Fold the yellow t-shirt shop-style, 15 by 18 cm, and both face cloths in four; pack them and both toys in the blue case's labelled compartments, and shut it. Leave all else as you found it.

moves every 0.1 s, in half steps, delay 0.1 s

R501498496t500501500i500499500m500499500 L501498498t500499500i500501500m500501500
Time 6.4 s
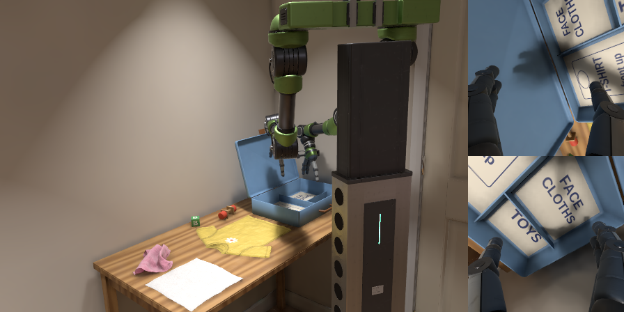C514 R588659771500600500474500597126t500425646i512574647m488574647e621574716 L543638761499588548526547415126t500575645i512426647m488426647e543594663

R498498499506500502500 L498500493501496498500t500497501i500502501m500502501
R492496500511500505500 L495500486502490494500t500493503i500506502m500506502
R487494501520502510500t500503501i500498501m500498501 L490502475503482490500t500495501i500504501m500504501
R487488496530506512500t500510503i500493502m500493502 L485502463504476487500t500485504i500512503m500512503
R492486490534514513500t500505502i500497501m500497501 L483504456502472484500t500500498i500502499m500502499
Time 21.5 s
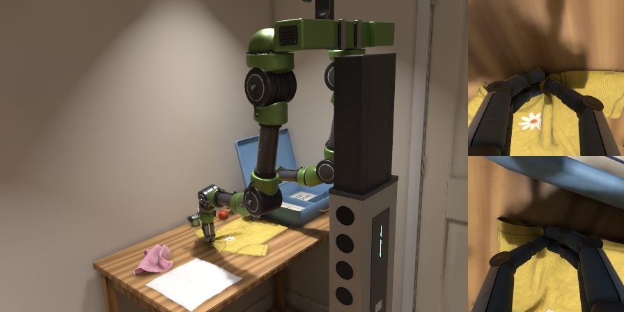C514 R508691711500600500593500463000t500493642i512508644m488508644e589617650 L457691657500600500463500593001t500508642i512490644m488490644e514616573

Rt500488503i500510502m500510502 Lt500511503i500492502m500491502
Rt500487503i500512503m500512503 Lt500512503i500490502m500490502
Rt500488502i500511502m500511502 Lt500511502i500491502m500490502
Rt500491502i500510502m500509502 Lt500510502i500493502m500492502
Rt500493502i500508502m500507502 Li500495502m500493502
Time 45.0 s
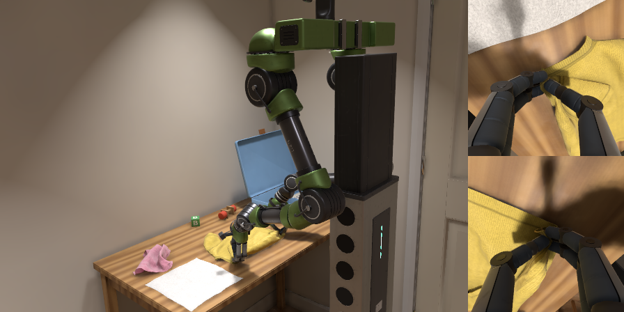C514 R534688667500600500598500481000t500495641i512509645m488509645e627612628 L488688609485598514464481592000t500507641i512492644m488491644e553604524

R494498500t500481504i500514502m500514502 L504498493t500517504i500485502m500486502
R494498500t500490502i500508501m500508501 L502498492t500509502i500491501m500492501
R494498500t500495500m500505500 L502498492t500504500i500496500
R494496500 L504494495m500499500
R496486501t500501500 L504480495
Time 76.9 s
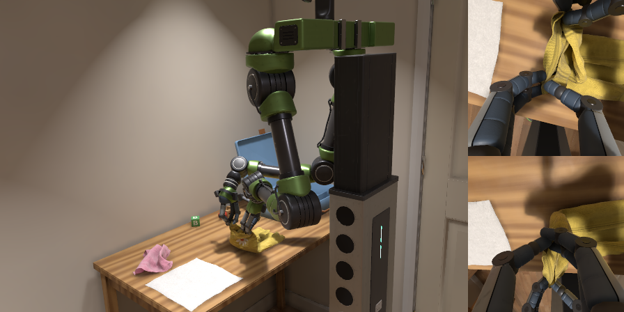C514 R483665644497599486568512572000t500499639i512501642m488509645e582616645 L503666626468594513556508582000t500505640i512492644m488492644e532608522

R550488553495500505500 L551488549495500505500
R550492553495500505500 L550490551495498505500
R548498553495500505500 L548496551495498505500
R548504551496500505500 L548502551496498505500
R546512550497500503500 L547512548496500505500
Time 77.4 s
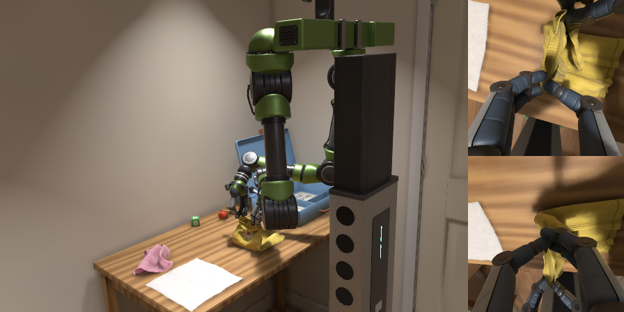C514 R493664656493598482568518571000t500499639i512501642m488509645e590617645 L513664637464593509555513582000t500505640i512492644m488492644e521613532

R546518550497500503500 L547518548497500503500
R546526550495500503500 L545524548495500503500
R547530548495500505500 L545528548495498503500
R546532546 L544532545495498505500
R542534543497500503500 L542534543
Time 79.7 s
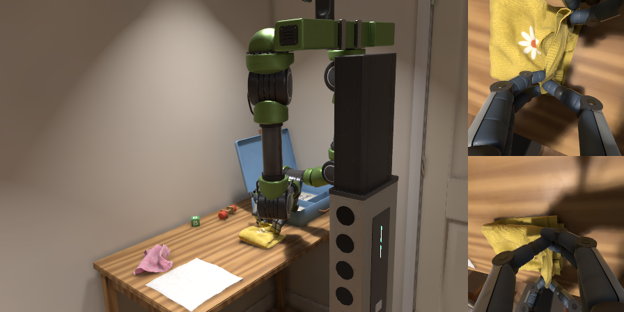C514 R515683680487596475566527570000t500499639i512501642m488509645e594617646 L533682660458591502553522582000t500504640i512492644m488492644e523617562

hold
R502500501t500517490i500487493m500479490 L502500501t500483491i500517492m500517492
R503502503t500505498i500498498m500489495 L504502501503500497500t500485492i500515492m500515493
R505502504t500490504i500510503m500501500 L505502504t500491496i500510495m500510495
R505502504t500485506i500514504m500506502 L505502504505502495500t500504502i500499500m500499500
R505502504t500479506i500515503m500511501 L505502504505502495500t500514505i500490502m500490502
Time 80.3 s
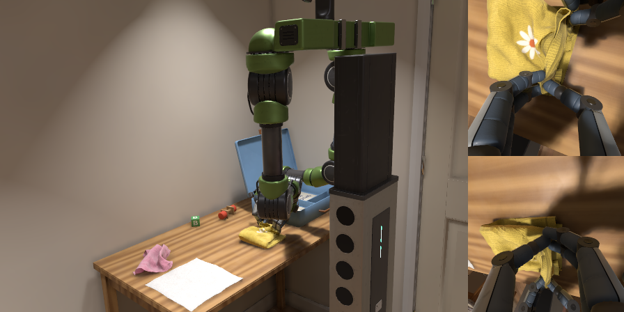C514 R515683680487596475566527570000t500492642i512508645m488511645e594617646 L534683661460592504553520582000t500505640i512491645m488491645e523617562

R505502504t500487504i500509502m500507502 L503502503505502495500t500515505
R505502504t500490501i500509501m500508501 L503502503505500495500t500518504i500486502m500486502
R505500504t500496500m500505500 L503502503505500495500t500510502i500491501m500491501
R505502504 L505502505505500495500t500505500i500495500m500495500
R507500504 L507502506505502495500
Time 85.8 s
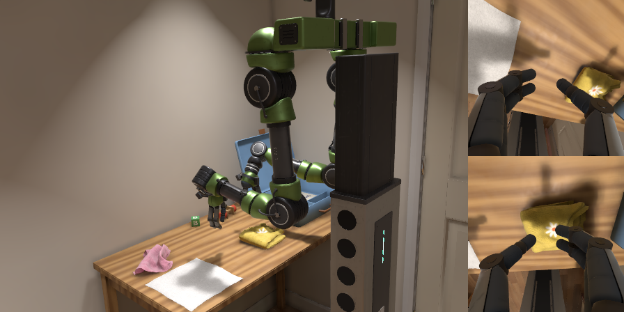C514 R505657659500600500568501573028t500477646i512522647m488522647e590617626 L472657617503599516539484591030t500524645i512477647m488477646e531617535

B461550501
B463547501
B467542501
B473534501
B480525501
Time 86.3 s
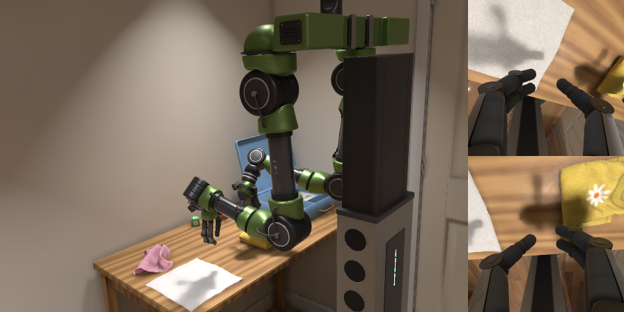C514 R501657627500600500568500573028t500477646i512522647m488522647e587617597 L469657585503599517538483591030t500524645i512477647m488477646e527617505

B489514500
B497508500
B501512500
B501525500
B500539500
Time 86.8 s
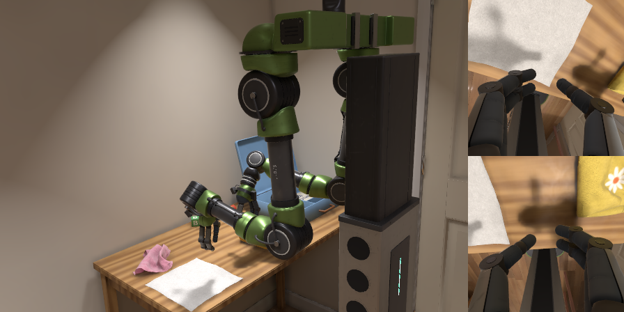C514 R499657620499600500568501573028t500477646i512522647m488522647e583617589 L467657578503599516539484591030t500524645i512477647m488477646e523617498

B499550501
B499558502
B499561501
B499559501
B499552501
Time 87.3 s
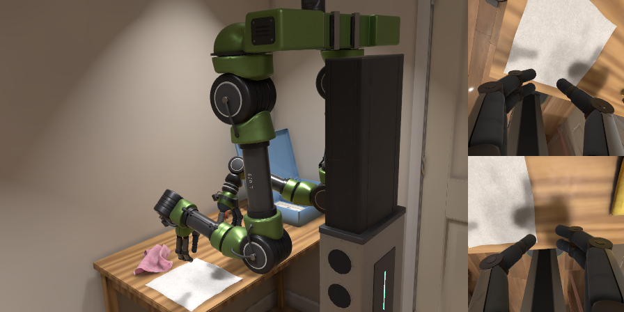C514 R479657598500600500568500574028t500477646i512522647m488522647e563617568 L447657556503599517538483591030t500524645i512477647m488477646e504617476

B500544501
B500532500
R506498502500500500500 B500519500
hold
hold
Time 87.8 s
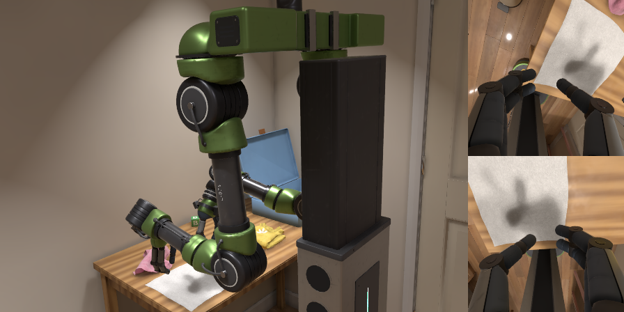C514 R466657585500600500567500574028t500477646i512522647m488522647e553617557 L435657543503599517538483591030t500524645i512477647m488477646e494617465

hold
hold
hold
hold
hold
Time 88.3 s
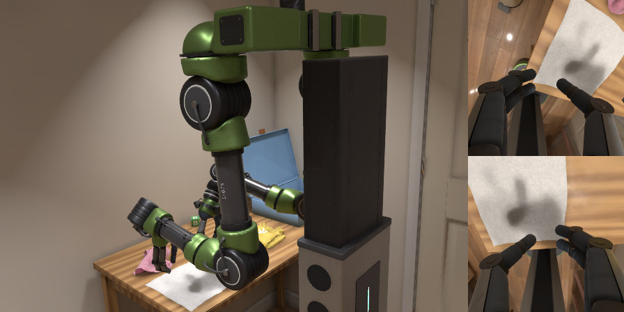C514 R467657586500600500567500574028t500477646i512522647m488522647e553617557 L436657544503599516538484591030t500524645i512477647m488477646e494617465

hold
hold
hold
R498500506500506500500 L496498505500496500500
R495500511500514500500 L491500512498490499500
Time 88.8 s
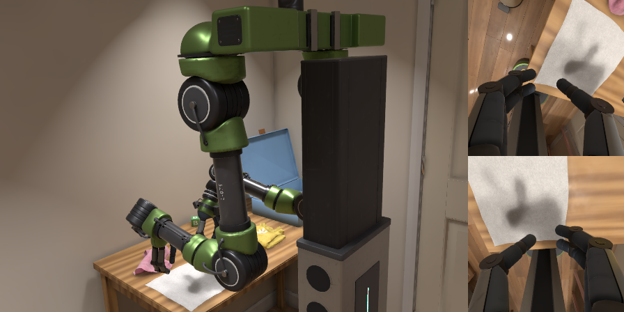C514 R467657585500600500567500574028t500477646i512522647m488522647e553617557 L435657543503599516538484591030t500524645i512477647m488477646e494617465

R488500520500526500500 L482500522496482499500
R485502525500532500500 L479504530494478498500
R483504531500536500500 L476504535494476498500
R483506533500538500500 L475506537494474500500
R483508533499538502500 L475508537496474501500
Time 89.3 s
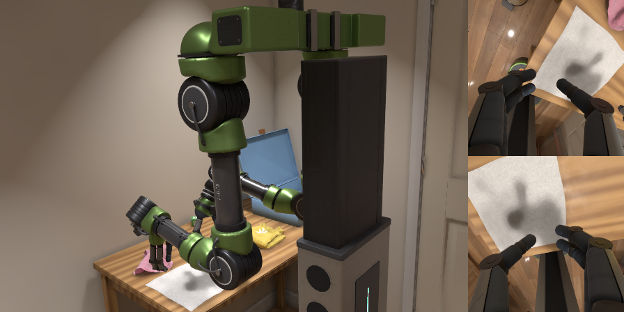C514 R464658590501600500581500559028t500477646i512522647m488522647e552617558 L431658549502599513525487596030t500524645i512477647m488477646e489617469

R483510533501538502500 L475508537496474501500
R481512532502538501500 L475510537496474499500
R480512534502538501500 L473510538494474498500
R478514535500538500500 L475514539494474498500
R478516535500538500500 L472514540496474501500
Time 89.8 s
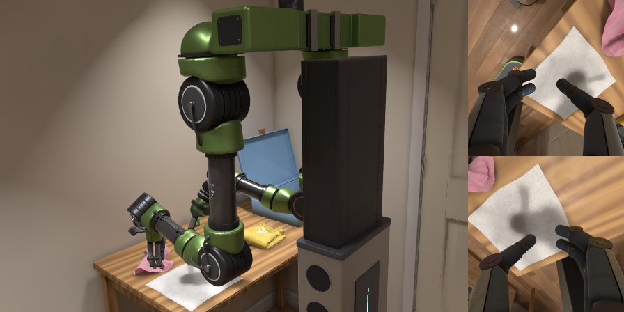C514 R460660598500600500594500533028t500477646i512522647m488522647e549617560 L425660557501600509505491599030t500524645i512477647m488477646e483617474

R478516535500538500500 L475516539496474501500
R478518535501538502500 L475518539496474501500
R478520535501538502500 L475520539494474498500
R478524535502538501500t500499500i500501500m500501500 L476522541494472498500i500499500m500499500
R475530537500538500500 L474528543496472499500
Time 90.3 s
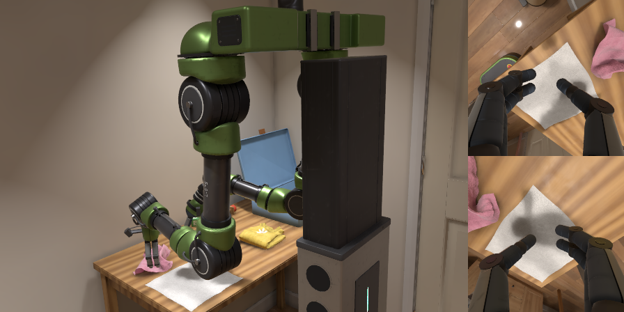C514 R455665606500600500600500505028t500477646i512522647m488522647e545616562 L419664566500600505486495599030t500524645i512477647m488477646e477617481

R473536536500538500500t500499500i500502500 L476536543496472501500t500501500
R473544538500538500500m500501500 L476546543496472501500
R473548538502536501500 L476548543496472501500
R477544531502530501500 L480542536496476501500
R483532522502522501500 L486532527498482501500
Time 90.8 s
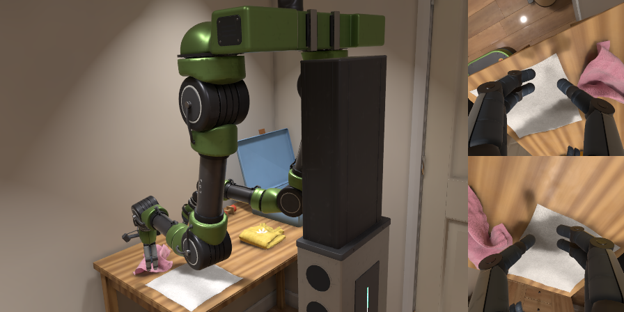C514 R448674614500600499597500477031t500476646i512524647m488523647e539614566 L413674575500600501465499594032t500525645i512476647m488476646e471615490

R491518512502514501500 L494518515
hold
hold
hold
hold
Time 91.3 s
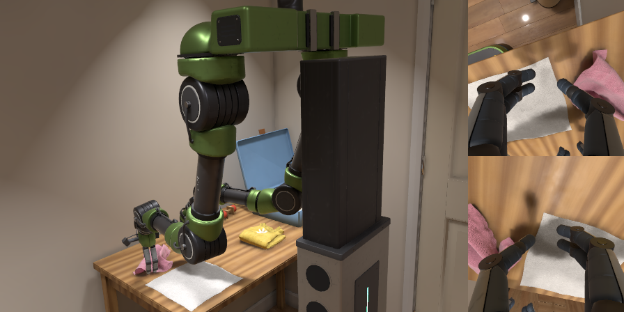C514 R447677617500600500595500469031t500476646i512524647m488524647e537614567 L412677578499600500460500591032t500525645i512476647m488476646e470614492

hold
L499500498
hold
hold
hold
R503506497t500499500 L504506499
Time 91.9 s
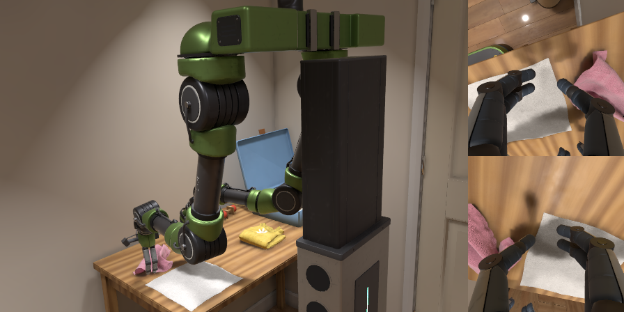C514 R447677617500600500595500469031t500476646i512524647m488524647e537614567 L412677578499600500460500591032t500525645i512476647m488476646e470614492

R501514496 L506514500
R500526494 L510526503
R500534494m500501500 L510534503
R500538494 L510538503
R501540496 L508540502
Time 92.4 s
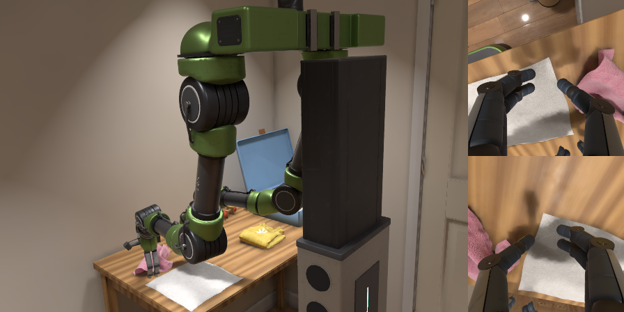C514 R446683616500600500595500469032t500475646i512524647m488524647e537614567 L413683579499600500460500591032t500525645i512476647m488476646e470614493

R501540496 L506540502
R502538499 L502538499
R501532498 L501530498
R501522498 L501522498
R501512498 L502512499
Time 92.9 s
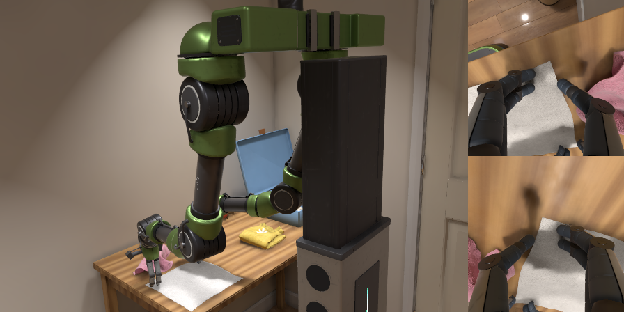C514 R446691615500600500595500469032t500475646i512524647m488524647e535613568 L413690579499600500460500592032t500525645i512476647m488476646e470614494

hold
R502504499i500501500 L502504499
hold
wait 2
R505504497t500501500 L504504495t500498500i500502500m500502500
R507504498t500506498i500497499m500496499 Lt500494498i500504499m500504499
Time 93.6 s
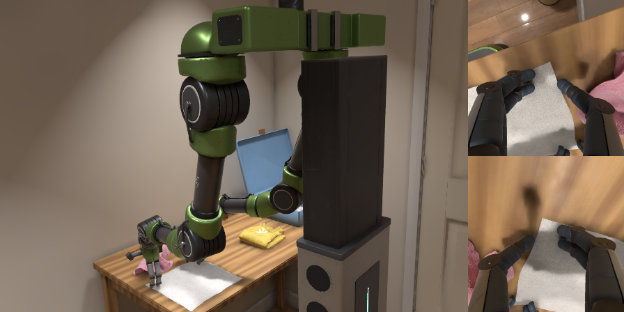C514 R446691615500600500595500469033t500475646i512524646m488525647e535613568 L413691579499600500460500592032t500525645i512476646m488476646e469614494

R509504496t500512496i500492498m500491498 L504504493t500497500i500503500m500502500
R509502496t500522491i500484495m500484495 L504502493t500493498i500505499m500505499
R509502498t500522490i500482494m500482494 L504502493t500482493i500514496m500514496
R507500498t500525486i500478491m500478491 L504502493t500470485i500524491m500523491
R507498498t500515493i500485495m500485495 L504500493t500473484i500523490m500523490
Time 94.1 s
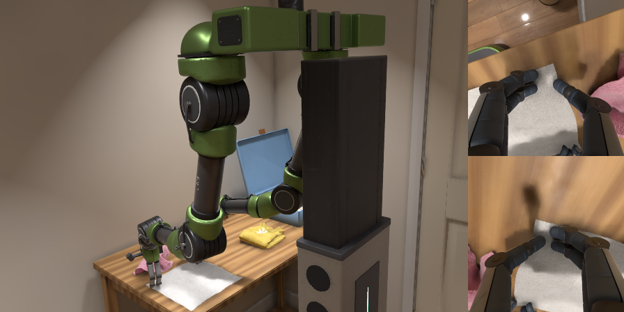C514 R448691615500600500595500469000t500498637i512508641m488508641e537614567 L414691578499600500460500592008t500511641i512486644m488486644e470614493

R507498496t500484510i500509506m500509506 L504498493t500482490i500517493m500517493
R507498496t500488509i500507505m500507505 L505498491t500488495i500514495
R507500496t500486508i500507504m500507504 L504500493m500513495
R507500496t500501500i500499500m500499500 L504500493t500486493i500515493m500514494
R507502496t500514493i500489496m500489496 L504500495t500485491i500516492m500515493
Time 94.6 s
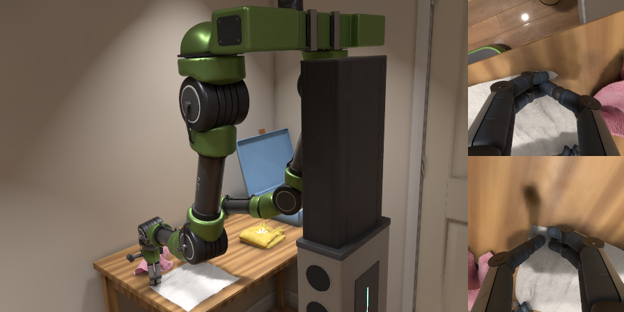C514 R449691615500600500595500469003t500490644i512510645m488510645e538614566 L414691576499600500460500591000t500500637i512496642m488496641e471614492

R507502498t500525485i500480490m500480490 L504500493t500485491m500515493
R504500499t500522486i500482491m500481491 Lt500486492i500515493m500514493
Rt500514492i500487494m500487494 Lt500487494i500513494m500512495
Rt500487507i500508504m500508504 Lt500489495i500512495m500511495
Rt500494504i500502502m500502502 Lt500486492i500514493m500514493
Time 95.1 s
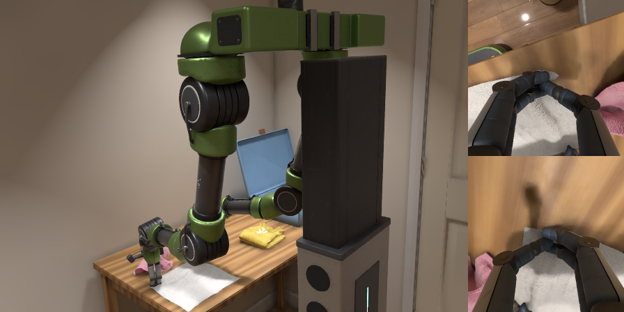C514 R450692614500600500595500469000t500501638i512503642m488502642e538614566 L415691576499600500460500591000t500500639i512496643m488497643e472615491

Rt500491506i500504503m500504503 Lt500482489i500518491m500517491
Rt500497504i500500503m500500503 Lt500482488i500518490m500518491
Lt500481488
Rt500501502i500498501m500498501 Li500519489m500518490
Rt500502501i500496500m500496500
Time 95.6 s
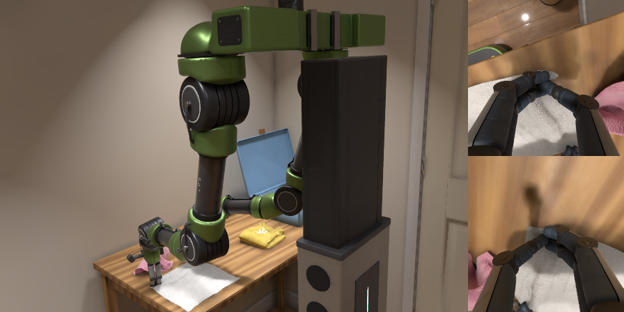C514 R449691614500600500595500469000t500494645i512505646m488504646e538614566 L415691576499600500460500591000t500500639i512497643m488497643e472615491

Rt500503500i500496500m500496500
Rt500503500i500497500m500498500
Rt500514493i500489495m500489495
Rt500526484i500479488m500479488
Rt500532476i500473483m500473483
Rt500529478i500475484
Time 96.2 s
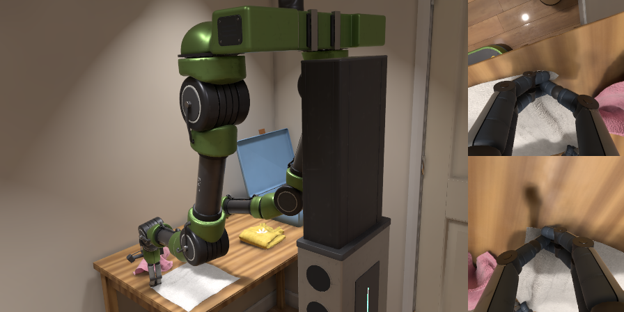C514 R450691614500600500595500469000t500502642i512500645m488499645e538614566 L415691576499600500460500591000t500500639i512497643m488497643e471615491

Rt500525481
Rt500519486i500484490m500483490
Rt500517487m500486491
hold
Rt500487508i500512506m500512506
hold
Rt500488506
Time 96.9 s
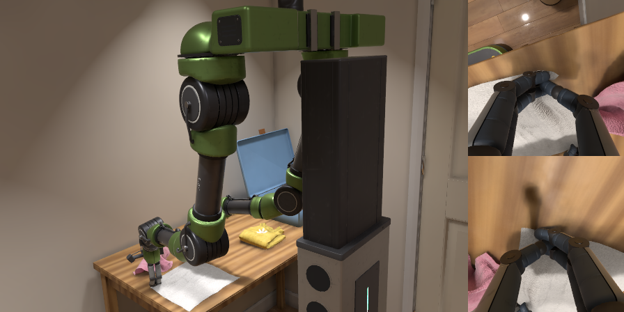C514 R450692614500600500595500469000t500506640i512495643m488495643e538614566 L415691576499600500460500591000t500500639i512497643m488497643e472615491

Rt500518487i500484490m500484490
Rt500521483i500481488m500481487
hold
Rt500518486m500484490
hold
Rt500486507i500511506m500512506
hold
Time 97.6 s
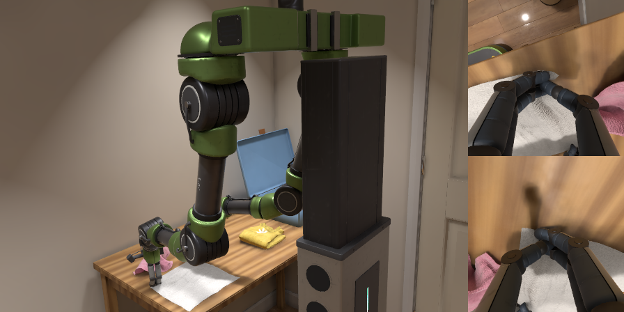C514 R450692614500600500595500469000t500507639i512494642m488493642e538614566 L415691576499600500460500591000t500500639i512497643m488497643e472615491

hold
Rt500516489i500486492m500486492
Rt500521483i500482488m500481488
Rt500520484i500482488
hold
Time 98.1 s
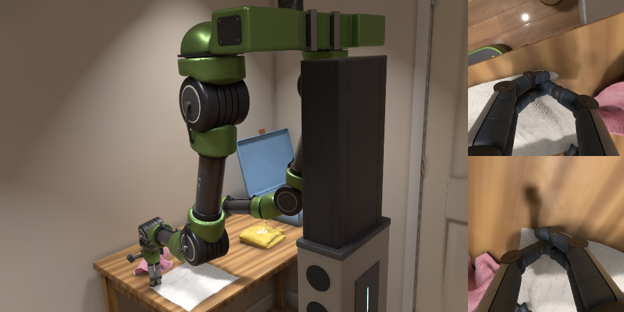C514 R450692614500600500595500469000t500508638i512492642m488492642e538614566 L415691576499600500460500591000t500500639i512497643m488497643e472615491

Rt500518486i500485490
hold
Rt500486507i500512506m500512506
hold
R501494498m500511505
R502488499t500518487i500485491m500485491
R501482498t500514490i500489493m500489493
R498482499499500498500t500494500i500507500m500507500
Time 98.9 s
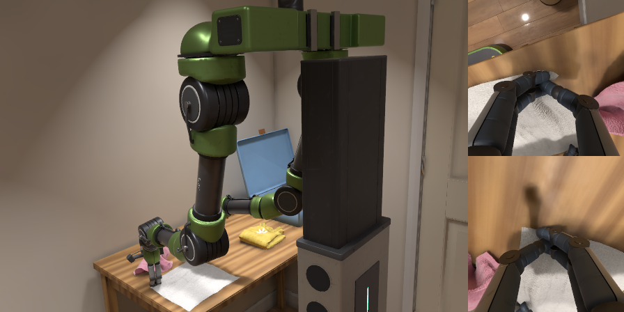C514 R450690614500600500595500469000t500507639i512493643m488493643e539614566 L415691576499600500460500591000t500500639i512497643m488497643e472615491

R496488501497500495500t500472506i500527504m500526504
R493492502498500493500t500467506i500533505m500532505
R493496502498500493500t500468507
R494498500498500493500t500469508i500531508m500530508
R496500501t500483503i500516503m500518503
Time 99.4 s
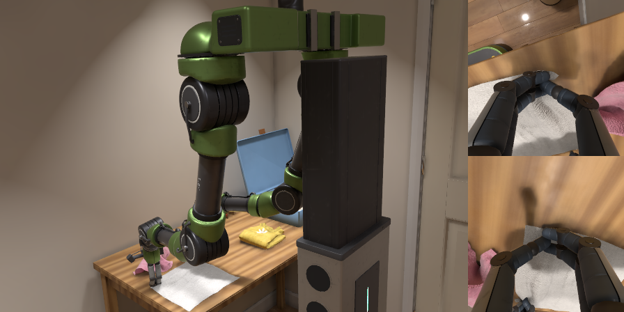C514 R448688615504600499595496469019t500481644i512519646m488517646e536613568 L415691576499600500460500591000t500500639i512497643m488497643e472615491

R496498501499500496500
R496498501499500496500i500503500m500504500
R494498498
hold
R496498499
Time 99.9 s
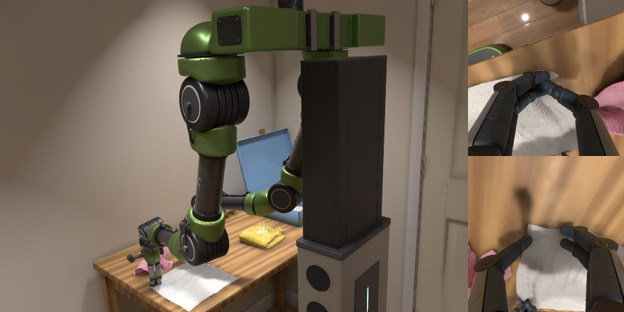C514 R447688615507600498595493469040t500471645i512529647m488528647e533612569 L415691576499600500460500591000t500500639i512497643m488497643e472615491

Ri500499500
hold
hold
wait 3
R502506499
R502512499
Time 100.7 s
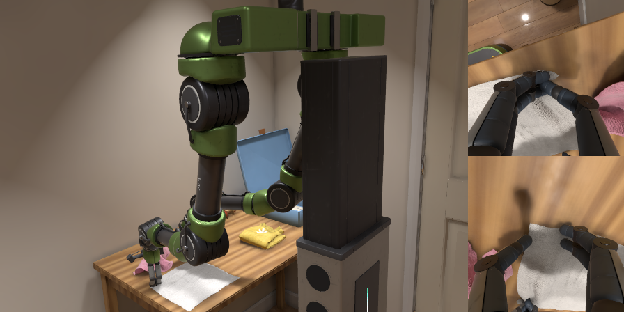C514 R447688615507600498595493469040t500471645i512528647m488528647e533612569 L415691576499600500460500591000t500500639i512497643m488497643e472615491

R502516499
R501514498
R500508500
R502506499
Rt500499501
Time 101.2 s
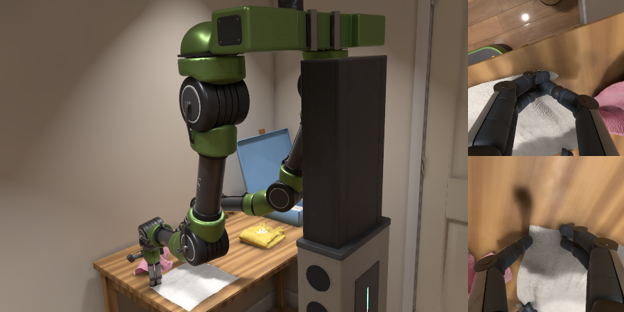C514 R446691615506600498595493469039t500472645i512528647m488528647e532612569 L415691576499600500460500591000t500500639i512497643m488497643e472615491

hold
Rt500498502
Rt500497502
R507506498
R507506496t500499501i500499500m500499500
R509508496t500504499i500496499m500496499
R511508497t500509497i500492498m500492498
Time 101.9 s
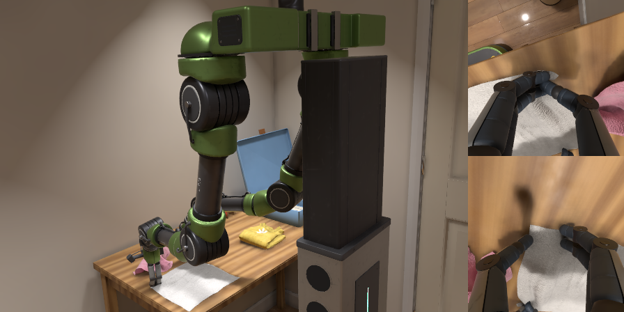C514 R447690615506600498595494469038t500473646i512527647m488527647e533612569 L415691576499600500460500591000t500500639i512497643m488497643e471615491

R512508495t500519494i500485496m500485496
R512506495t500520492i500484495m500484495
R509502496t500524489i500480493m500480493
R507498498t500521490i500481493m500481493
R507498498t500513495i500488496m500487496
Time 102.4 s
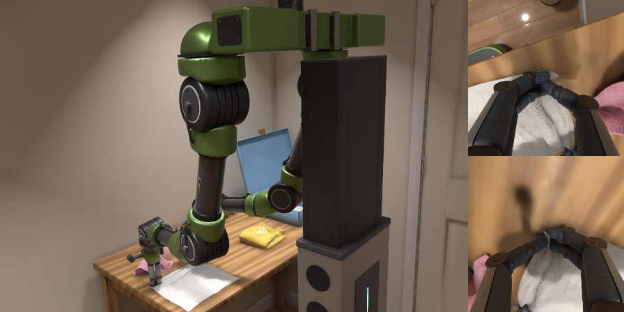C514 R448692614507600498595493469000t500496637i512508642m488510642e534613568 L415691576499600500460500591000t500500639i512497643m488497643e472615491

R507498498t500509497i500490497m500489497
R507500498t500508497i500491497
R509500498t500511495i500489495m500487495
R509500498t500513494i500488494m500486494
R509500498t500516492i500485493m500484493
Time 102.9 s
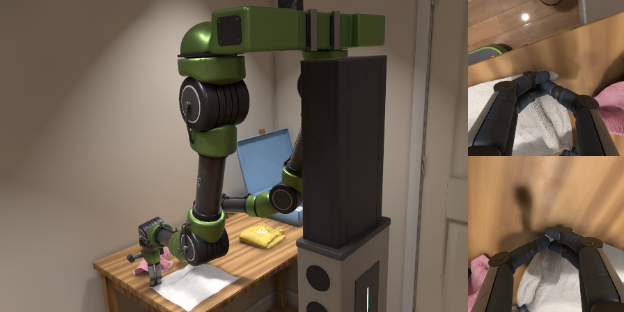C514 R450691614507600497595493469000t500496639i512507643m488509643e535613568 L415691576499600500460500591000t500500639i512497643m488497643e472615491

R507500498t500518490i500483492m500481491
R507500498t500519489m500480491
Ri500482491m500480490 Lt500480487
hold
Rt500519489i500483492m500481491
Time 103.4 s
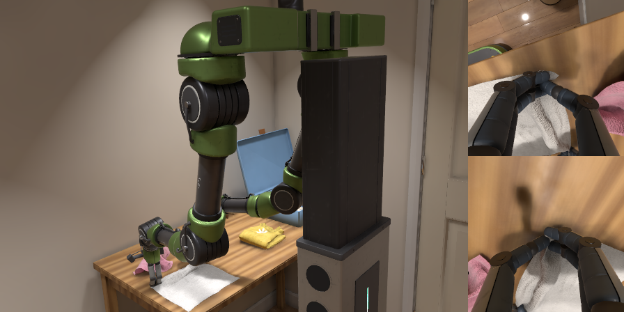C514 R450691614507600497595493469000t500497640i512505644m488508644e536613567 L415691576499600500460500591000t500500640i512497643m488497644e472615491

Rt500520488i500483491m500480490
Rm500479490
Rt500521487i500482490
L501502498m500519490
hold
Rm500479489
Lm500519489
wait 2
R504492499 L501494496
R505482497501500502500 L504484495
R508468494502498507500 L507472491501502502500
R513460489504498509500 L511462489503502503500i500518490
R516458488503496511500 L514458485505502505500
R518458486506498510500 L517458484
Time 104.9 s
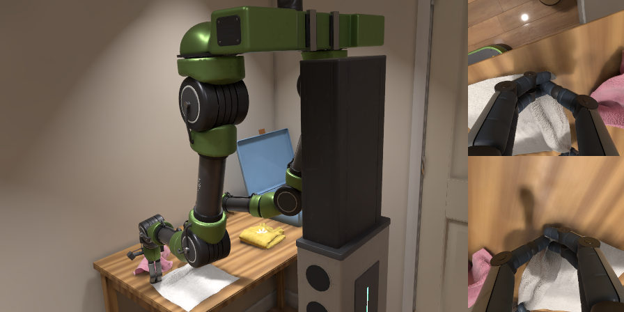C514 R451686613503600499595497470000t500497640i512505644m488509644e541615564 L416687575498600501460498592000t500500639i512498643m488497644e474616487

R519460484506498510500 L517462482503502505500
R520464481504498507500 L517462482503502505500
R522466479505496505500 L520466479503502505500
R525466476505496505500 L525466478505502505500
R530468475507496506500 L528468473
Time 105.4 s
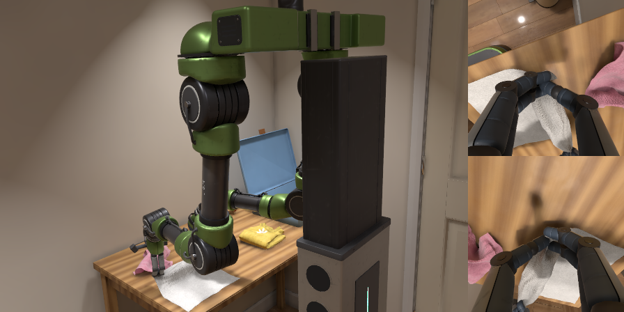C514 R455679609497600502596503472000t500497640i512505644m488509644e550617559 L420679571495600504462494592000t500500640i512499643m488497644e479617481

R530470473 L529470471505502504500
R527476476505498504500 L526476474503502503500
R522482481503498503500 L520482481
R514490487 L511490489
L504494495499500502500
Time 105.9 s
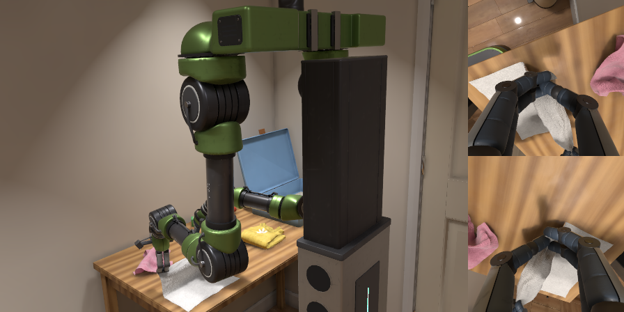C514 R461673604494600506596508474000t500497640i512505644m488509644e557617555 L425673566493600507463491592000t500500640i512499643m488498644e484617474

L501498496
hold
hold
hold
R510494492501500502500 L509494490504500501500
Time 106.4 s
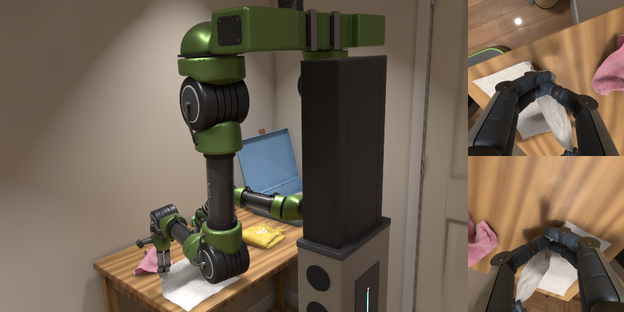C514 R461673604493600506596508474000t500497640i512505644m488509644e557617555 L426673566492599507463491592000t500500640i512499643m488498644e484617474

R519488484500500506500 L517488482506500500500
R530484473499500510500 L529484471509500498500
R539484465499500512500 L535482462511500499500
R542488462500500515500 L541488457513500499500
R542494460500500515500 L541494455513500499500
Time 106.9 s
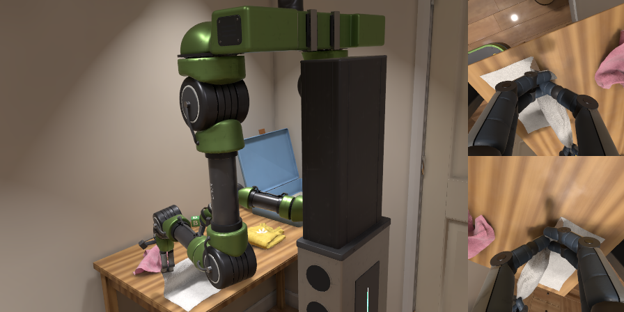C514 R466671599487599505596514474000t500497640i512505644m488509644e567617550 L431671560493599513463485592000t500500640i512499643m488498644e490617465

R542504460501500513500 L541504455512500501500
R543512458501500513500 L541512455512500501500
R542522460501502513500 L543522458512500501500
R542528460501502513500 L542528460512498501500
R542532462501502513500 L540532461512498501500
